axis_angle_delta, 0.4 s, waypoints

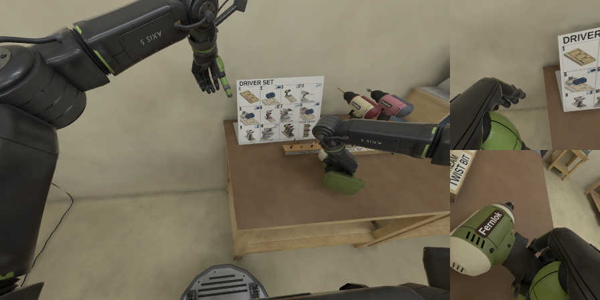R 420 -452 58, 0 1 -100, -39 -92 -1, 14, tips 16 30 122, 21 65 124, 2 52 125, -12 54 121, -27 86 110. L 581 -44 326, -10 -36 -93, -92 -32 23, 94, tips 15 8 124, 21 -102 126, 4 -101 125, -12 -101 122, -27 -99 105. Base. Camera 105 -11 541, 70 -6 -71, -9 -100 0

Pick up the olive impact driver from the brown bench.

right position: 1.4 4.5 5.8; rotation: -0.02 -0.93 0.36 11.1; gripper: 0.0; thumb: 0.2 3.5 -1.5; index: -0.1 -2.3 -0.9; middle: 0.3 -1.3 -0.7; ring: 0.1 -0.5 -0.2; little: -0.1 0.0 0.0
left position: 0.0 0.1 0.1; rotation: -0.97 0.24 -0.02 0.5; gripper: 9.5; thumb: 0.0 0.1 0.0; index: 0.0 0.0 0.0; middle: 0.0 0.0 0.0; little: 0.0 -0.2 -0.1
base: 0.0 0.0 0.0
